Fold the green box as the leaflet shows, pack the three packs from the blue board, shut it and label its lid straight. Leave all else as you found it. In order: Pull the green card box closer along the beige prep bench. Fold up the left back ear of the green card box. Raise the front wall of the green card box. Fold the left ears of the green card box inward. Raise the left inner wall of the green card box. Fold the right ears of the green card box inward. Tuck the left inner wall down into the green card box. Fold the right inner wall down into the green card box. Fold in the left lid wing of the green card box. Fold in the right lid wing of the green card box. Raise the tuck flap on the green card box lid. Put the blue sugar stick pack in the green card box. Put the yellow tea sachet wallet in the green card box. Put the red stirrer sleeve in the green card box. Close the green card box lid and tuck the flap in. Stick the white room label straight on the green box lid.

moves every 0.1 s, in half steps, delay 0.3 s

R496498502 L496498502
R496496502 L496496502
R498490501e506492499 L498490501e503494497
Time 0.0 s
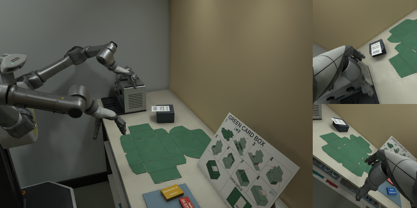C526 R446653498500600500592500540104t509490633i525612635m507613635r489613631e345585457 L452650623500600500408500460104t509510633i525388635m506387635r489387631e368613675

R498480501e506484499 L498482501e503486497
R496472502e506476499 L496474500e504478498
R496466502e506468499 L496466500e502470499
R496458502e506460499 L496458502e503462497
R496452500e504458500 L496452502e503458497
R496444500e503456501 L496446502e502456495
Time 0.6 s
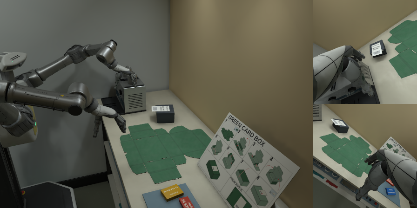C526 R446649498500600500592500540104t509490633i525612635m507613635r489613631e345580457 L452646623500600500408500460104t509510633i525388635m506387635r489387631e368608675

R498444501e503456503 L498446501e502454495
R498450501e507458501 L498452501e503458497
R498458501e506460499 L496458502e503462497
R496460502e506462499 L496460502e502462499
R496458502e506460499 L496458502e501462497
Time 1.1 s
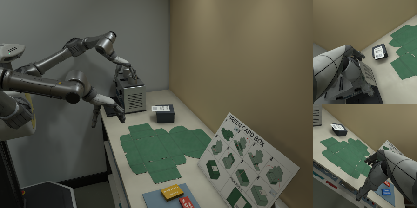C526 R446636498500600500592500540104t509490633i525612635m507613635r489613631e344568458 L452633623500600500408500460104t509510633i525388635m506387635r489387631e368595675

R496456502e506460499 L496456502e503460497
R496456500e506460499 L496456502e503460497
R496458500e506460499 L498458501e504462498
R496456502e506458499 L498456501e503462497
R498456501e506458499 L496458502e504460498
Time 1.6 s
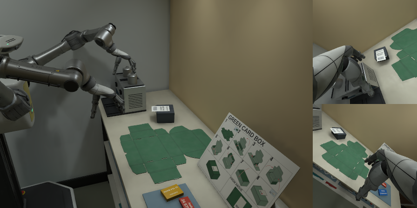C526 R447625498500600500592500540104t509490633i525612635m507613635r489613631e344558458 L452622623500600500408500460104t509510633i525388635m506387635r489387631e368584675

R498454501e506458499 L496456502e501458497
R496454502e506458499 L496456502e503460497
R496456502e506458499 L496456500e504462498
R496456502e506458499 L496456500e503460497
R496458502e506460499 L496456502e503460497
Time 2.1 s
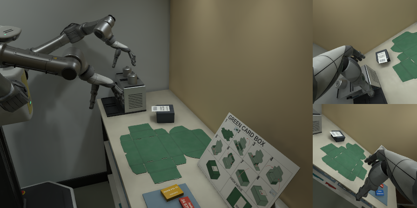C526 R447614498500600500592500540104t509490633i525612635m507613635r489613631e344546458 L452611623500600500408500460104t509510633i525388635m506387635r489387631e368573675

R496456502e506460499 L496456502e503460497
R496456502e506460499 L496458502e504462498
R496456502e506458499 L496456502e503460497
R496456502e506458499 L496456502e503460497
R496454500e506458499 L496456502e503460497
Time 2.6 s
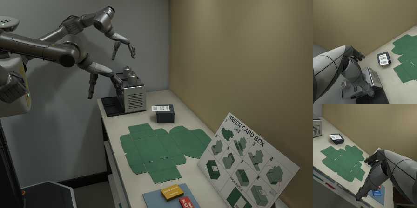C526 R447603498500600500592500540104t509490633i525612635m507613635r489613631e344535458 L452600623500600500408500460104t509510633i525388635m506387635r489387631e368562675

R496454500e506458499 L496456502e503460497
R496454502e506458499 L496454502e503460497
R496454502e507458501 L496454502e503460497
R496458502e506460499 L496458502e503462497
R496460502e508460499 L496460502e503462497
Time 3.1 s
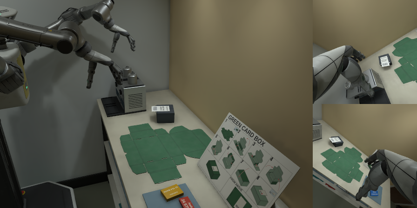C526 R446591498500600500592500540104t509490633i525612635m507613635r489613631e344524458 L452588623500600500408500460104t509510633i525388635m506387635r489387631e368551675

R496458502e508460499 L496458502e503460497
R496458502e508460499 L496458502e504462498
R496464502e508460499 L496464502e504466498
R496472502e510468498 L496474502e504472498
R496480502e508480499 L496482502e504482498
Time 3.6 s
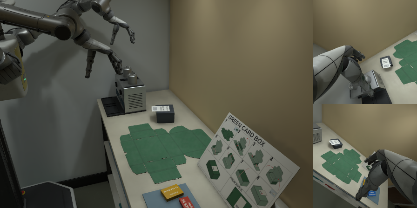C526 R447580498500600500592500540104t509490633i525612635m507613635r489613631e344513458 L452577623500600500408500460104t509510633i525388635m506387635r489387631e368540675

hold
hold
R496496500
hold
hold
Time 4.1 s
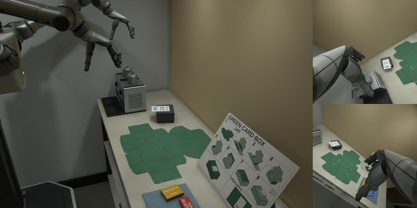C526 R447576498499600500592500540104t509490633i525612635m507613635r489613631e345508457 L452573623500600500408500460104t509510633i525388635m506387635r489387631e368535676

hold
B500497500
B499491499
B499482498
B499473496
B498465495
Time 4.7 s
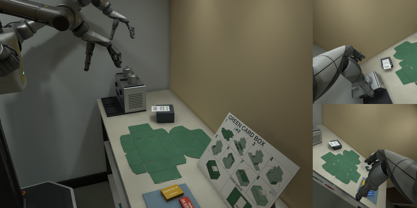C526 R447575497500600500592500540104t509490633i525612635m507613635r489613631e345508456 L452573623500600500408500460104t509510633i525388635m506387635r489387631e369535674

B497458494
B497452494
B497447493
B497443493
B497440492
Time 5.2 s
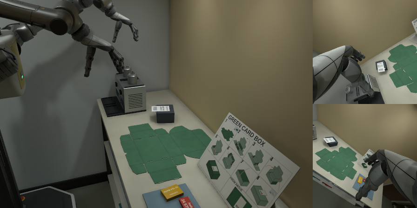C526 R452575475500600500593500538104t509490633i525612635m507613635r489613631e349508436 L460573600500600500407500462104t509510633i525388635m506387635r489387631e377535654

B496438492
B496439492
B496440492
B497443492
B497447493
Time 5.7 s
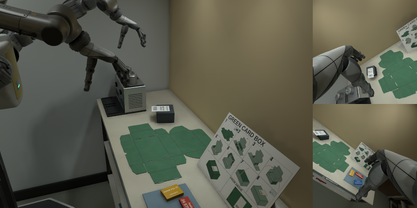C526 R460576441499600500594500535104t509490633i525612635m507613635r489613631e356508405 L472573565500600500406500465104t509510633i525388635m506387635r489387631e390535622

B497452494
B498458495
B498465495
B498473496
B499481498
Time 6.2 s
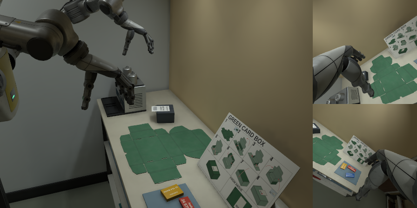C526 R466576411499600500594500533104t509490633i525612635m507613635r489613631e361508378 L481573535500600500406500467104t509510633i525388635m506387635r489387631e400535594

B500491499
L496498506
R497496508
hold
hold
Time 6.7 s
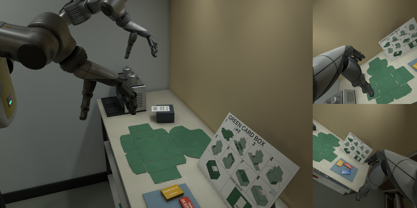C526 R468575402500600500595500532104t509490633i525612635m507613635r489613631e363507370 L484573526500600500405500468104t509510633i525388635m506387635r489387631e404535586

hold
hold
hold
hold
hold
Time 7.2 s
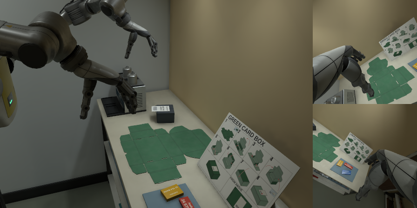C526 R468576402499600501595500532104t509490633i525612635m507613635r489613631e363508369 L484573526500600500405500468104t509510633i525388635m506387635r489387631e404535585

hold
Ri500501500
Rt499495498i500507497m500503498r500501500
Rt498486494i500515492m500512494r500507496
Rt498477487i500525483m500521486r500515491
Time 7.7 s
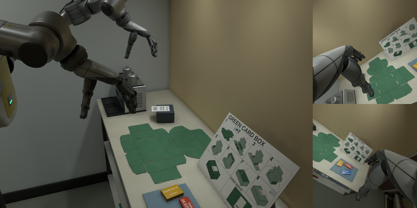C526 R468575402500600500595500532104t509490633i525612635m507613635r489613631e363508370 L484573527500600500405500468104t509510633i525388635m506387635r489387631e404535585

Rt498477485i500525480m500520484r500523484
Rm500517485r500521483
Ri500507491m500511490r500512489
Rt500497496i500503496r500507492
Rm500502498r500503496
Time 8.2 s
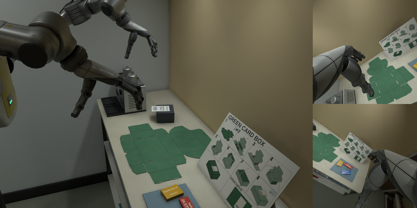C526 R468575402500600500595500532104t506464618i525640615m507637618r489636616e363508370 L484573526500600500405500468104t509510633i525388635m506387635r489387631e404535585

hold
Rt500499499
R499502503502498499500
R505510507503496497500
R515522509506494493500e523518483
R522534510509492492500e529526477
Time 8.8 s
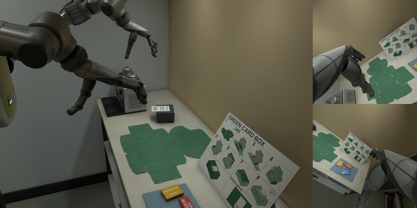C526 R468575402500600500595500532104t506461615i525643611m507643612r488643608e363508369 L484573526500600500405500468104t509510633i525388635m506387635r489387631e404535585

R528544514512490488500e538540466
R533554521513490486500e544550461
R540566526514490483500e552562458
R542578532515492480500e559574455
R544590536515494478500e565586454
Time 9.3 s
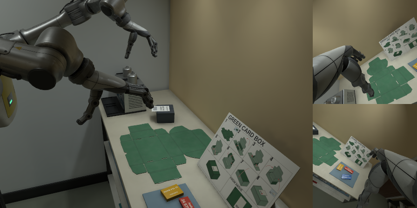C526 R474584405506599509592491539104t506461615i525643611m507643612r488643608e370516362 L484573526500600500405500468104t509510633i525388635m506387635r489387631e404535585

R542598541513496479500e570598459
R538610549511500480500
R535618555507502482500
R528618564504504485500
R524608575503508488500
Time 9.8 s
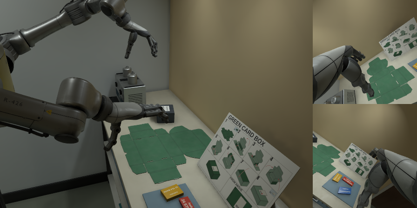C526 R487607415522595522586471542104t506461615i525643611m507643612r488643608e386539351 L484573526500600500405500468104t509510633i525388635m506387635r489387631e404535585

R523592588503510488500e573640503
R517580595504510489500e571646517 Le504500494
R508580595500510496500e562642528
R496580597498510501500e560642544
R484582599496510506500e552642554
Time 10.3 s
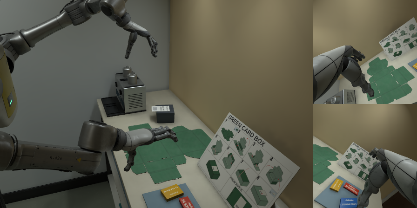C526 R496636434533591525584459535104t506461615i525643611m507643612r488643608e405573351 L484573526500600500405500468104t509510633i525388635m506387635r489387631e404535585

R470580598491508510500e542638562
R458578594488506514500e535630570
R446572593487502516500e528616575
R438564590486498519500e521606578
R436556584485496520500e514596579
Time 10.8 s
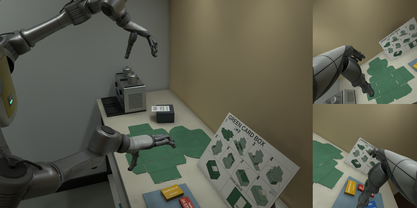C526 R493658459530593520589465530104t506461615i525643611m507643612r489643608e417608364 L484573526500600500405500468104t509510633i525388635m506387635r489387631e404535585

R434548579485492520500e509584577
R433538572486490519500e505570572
R437528562488490518500e502558565
R443520551489490516500e500548556
R451514543492492512500e499538548
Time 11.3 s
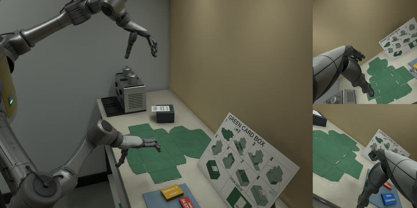C526 R476674481513599508592485537104t506461615i525643611m507643612r489643608e420632384 L484573526500600500405500468104t509510633i525388635m506387635r489387631e404535585

R461510532493492509500e499526538
R475504522496494506500e500516526
R485502511
hold
R496498502498500501500
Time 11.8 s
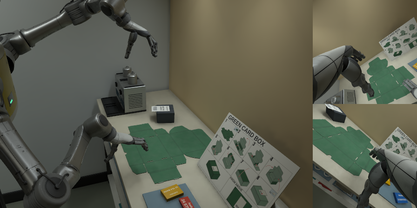C526 R463679492501600501590499545104t506461615i525643611m507643612r489643608e419642395 L484573526500600500405500468104t509510633i525388635m506387635r489387631e404535585

hold
hold
hold
hold
R496496502
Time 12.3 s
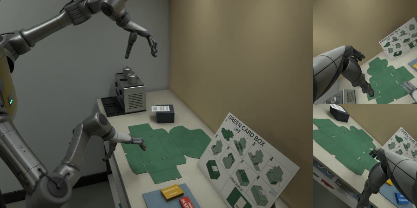C526 R462679493500600500589500545104t506461615i525643611m507643612r488643608e419642395 L484573526500600500405500468104t509510633i525388635m506387635r489387631e404535585

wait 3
Lt501494502i500496498m500498500
Lt505469505i501488495m500487498r499495499
Lt511431499i502472484m499471493r497481493
Lt518406476i503467477m499460483r495474488
Lt517418463i503471475m498467482r494467479
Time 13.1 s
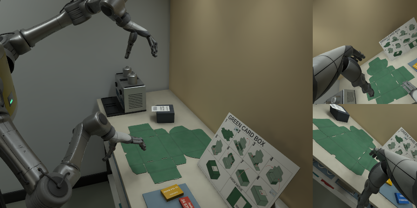C526 R462679493500600500589500545104t506461615i525643611m507643612r488643608e419642395 L484573526500600500405500468104t509506634i525386634m506386635r489387631e404535585

Li502483484m499481487r496480485
Li501492491m499490490r498489491
Lm500495494r499494494
Li500497496
L496500500498500501500
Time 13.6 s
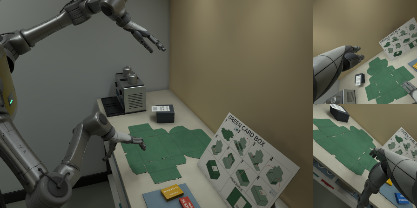C526 R462679493500600500589500545104t506461615i525643611m507643612r488643608e419642395 L484573526500600500405500468039t530398604i528348608m505338615r482349611e404535585

L494506492492500501500
L491514480483500501500i501497496
L488522466471498504500e505522511
L483526451459498507500e503526516
L477526436447498508500e503536523
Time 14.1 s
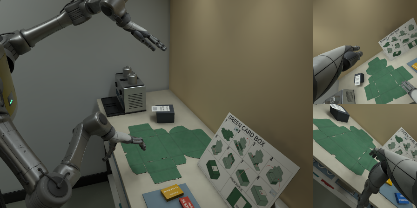C526 R462679493500600500589500545104t506461615i525643611m507643612r488643608e419642395 L483574524499600496405498468038t530395601i528348608m505335610r481344606e404537586

L472520425437496510500e503546527
L468508420429494511500e502548530
L464492417423492514500e497550534
L458474418415488519500e497556534
L456456423407484527500e494562537
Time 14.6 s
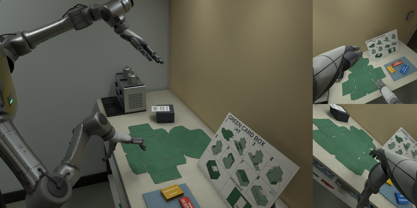C526 R462679493500600500589500545104t506461615i525643611m507643612r488643608e419642395 L478580506493588454407478471038t530395601i529348608m505335610r481343606e404545592

L459436439399480535500e490566542
L466420462394476541500e486570543
L477410488389472550500e482576545
L493408520385470561500e480580544
L510416554384468570500e475582543
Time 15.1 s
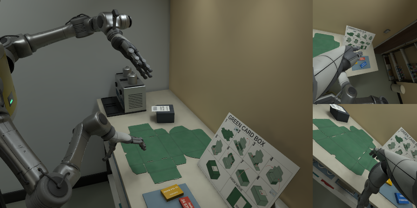C526 R462679493500600500589500545104t506461615i525643611m507643612r488643608e419642395 L469567484492525404420441492038t530395601i529348608m505335610r481343606e402558601

L528434586384464574500e474584540
L542462613384462580500e468586538
L550496637383460583500e462588538
L552544652389458585500
L543580656392454583500
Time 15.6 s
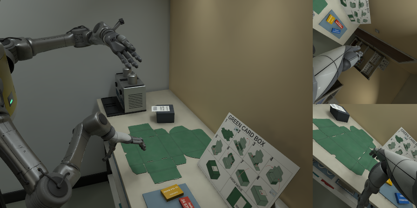C526 R462679493500600500589500545104t506461615i525643611m507643612r488643608e419642395 L473542497535437431458423548038t530395601i529348608m505334610r481343606e394575612

L530616655397450584500
L514654649402446586500e455566526
L499698640402444592500e455560522
L494736622402440597500e464562511
L493754595406442595500e475562498
